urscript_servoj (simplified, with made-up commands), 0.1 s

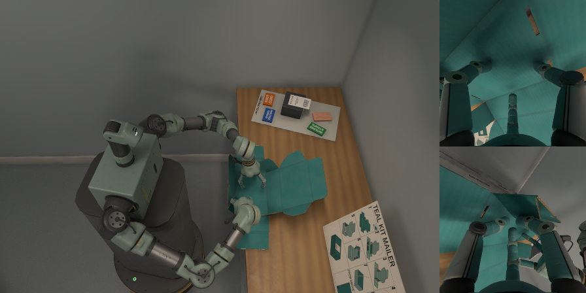R joints 63 14 -66 90 114 -92 -15, 461 91 899, -19 57 -80, -26 76 60, 12, tips 0 -14 147, 13 7 147, -12 7 147. L joints 47 43 -45 113 100 -121 8, 502 226 875, 25 -12 -96, -7 99 -14, 81, tips 0 48 147, 42 -25 147, -42 -24 147. Torso joints 364. Base. Camera 509 -607 2356, -12 56 -82, 98 21 0
right: servoj([1.0915, 0.2506, -1.1456, 1.5624, 1.9945, -1.6136, -0.2612])
right: rq_move(233)
right: set_thumb([0.000, -0.014, 0.147])
right: set_index([0.013, 0.007, 0.147])
right: set_middle([-0.012, 0.007, 0.147])
left: servoj([0.8256, 0.7426, -0.7868, 1.9755, 1.7384, -2.1149, 0.1458])
left: rq_move(110)
left: set_thumb([0.000, 0.048, 0.147])
left: set_index([0.042, -0.025, 0.147])
left: set_middle([-0.042, -0.024, 0.147])
set_torso([0.364])
set_base([0.000, 0.000, 0.0000])

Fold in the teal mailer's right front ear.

right: servoj([1.0844, 0.2419, -1.1644, 1.5978, 1.9757, -1.6090, -0.2345])
right: set_thumb([0.000, -0.014, 0.146])
left: servoj([0.8006, 0.7375, -0.7812, 1.9769, 1.7047, -2.1005, 0.1324])
left: rq_move(105)
left: set_thumb([0.000, 0.047, 0.146])
left: set_index([0.047, -0.024, 0.148])
set_base([0.000, 0.000, -0.0006])
